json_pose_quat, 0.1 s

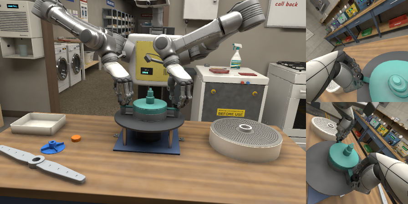R 551 -100 975, 0 0 -100, 73 68 0, 22, tips 15 31 134, 26 69 136, 7 69 135, -11 46 60. L 551 111 974, 0 0 -100, -73 -68 0, 22, tips 15 -30 134, 26 -69 136, 7 -67 136, -11 -46 60. Base. Camera 1382 57 1245, -95 -5 -31, -6 100 4
{"right": {"position": [0.551, -0.100, 0.975], "rotation": [0.001, 0.401, 0.916, 0.001], "gripper": 0.022, "thumb": [0.015, 0.031, 0.134], "index": [0.026, 0.069, 0.136], "middle": [0.007, 0.069, 0.135], "ring": [-0.011, 0.046, 0.060]}, "left": {"position": [0.551, 0.111, 0.974], "rotation": [0.001, -0.917, 0.399, 0.002], "gripper": 0.022, "thumb": [0.015, -0.030, 0.134], "index": [0.026, -0.069, 0.136], "middle": [0.007, -0.067, 0.136], "ring": [-0.011, -0.046, 0.060]}, "base": [0.000, 0.000, 0.000]}

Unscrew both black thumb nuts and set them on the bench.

{"right": {"position": [0.550, -0.101, 0.974], "rotation": [-0.001, 0.473, 0.881, -0.001], "gripper": 0.025, "thumb": [0.015, 0.028, 0.134], "index": [0.025, 0.072, 0.136], "middle": [0.007, 0.072, 0.135]}, "left": {"position": [0.551, 0.110, 0.974], "rotation": [0.001, -0.882, 0.472, 0.003], "gripper": 0.025, "thumb": [0.015, -0.027, 0.134], "index": [0.026, -0.072, 0.136], "middle": [0.008, -0.070, 0.135]}, "base": [0.000, 0.000, 0.001]}
